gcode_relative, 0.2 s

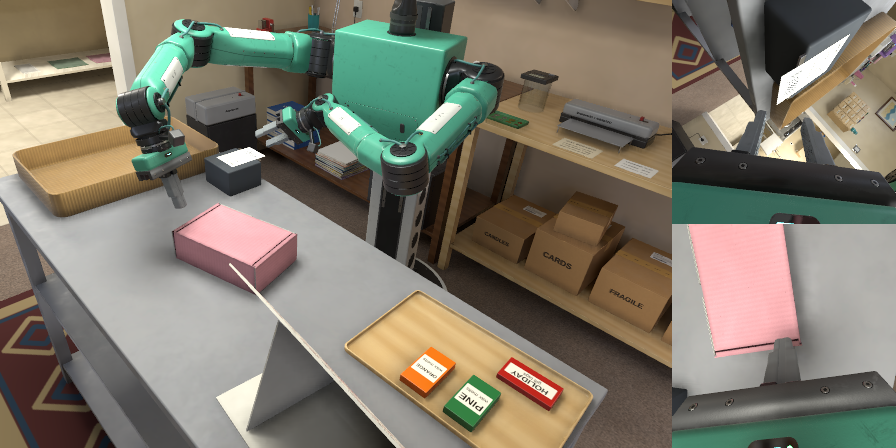R 749 -186 960, 0 34 -94, 100 -1 -1, 0. L 318 -274 933, 30 -81 -49, 66 -20 73, 44. Base. Camera 1412 532 1528, -75 -38 -55, -49 87 6

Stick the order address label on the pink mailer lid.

T2 G91 G1 X1.1 Y-0.4 Z-2.7
